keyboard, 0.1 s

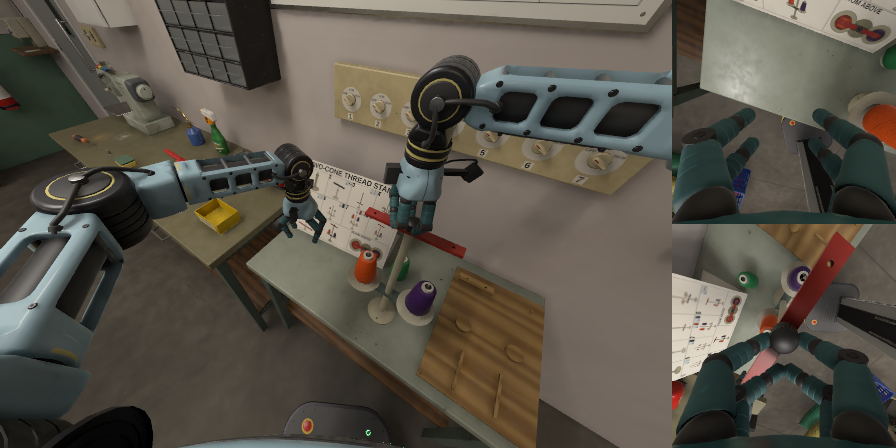R 129 311 292, 0 100 -1, -3 -1 -100, 24, tips 19 -19 131, 19 20 131, -19 6 126, -19 -6 127. L -90 483 414, 0 100 0, 97 0 -25, 59, tips 19 37 131, 19 -38 131, -19 -37 131, -19 37 131. Base. Camera 731, 0 74 68, 100 0 0

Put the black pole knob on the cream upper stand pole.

R> d3 w4 e12 x15 L> x1
